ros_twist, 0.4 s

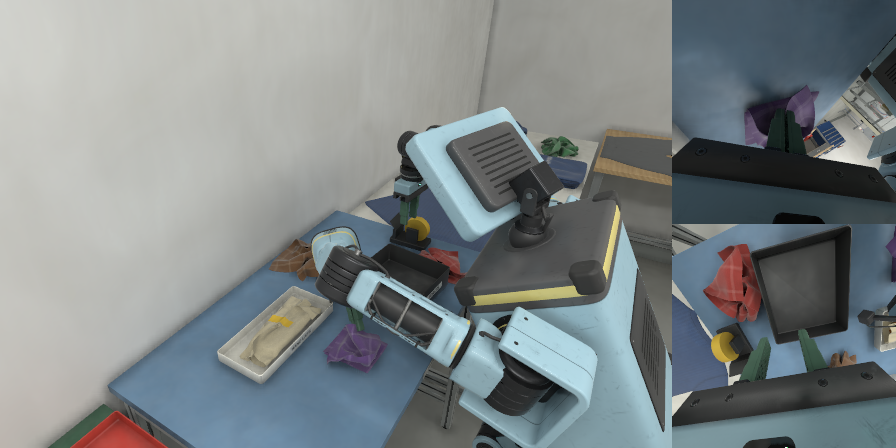R 466 -198 202, 0 1 -100, 9 100 1, 40. L 454 99 29, -54 39 -75, -82 -4 57, 2. Base. Camera 37 838 821, 47 -72 -50, -84 -54 -1

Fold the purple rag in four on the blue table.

right_twist: {linear: {x: 0.000, y: 0.000, z: 0.000}, angular: {x: 0.00, y: 0.00, z: 0.00}}
right_gripper: {position: 0.040}
left_twist: {linear: {x: 0.006, y: 0.001, z: 0.020}, angular: {x: -0.36, y: 0.20, z: -0.57}}
left_gripper: {position: 0.003}
cmd_vel: {linear: {x: 0.000, y: 0.000}, angular: {z: 0.000}}
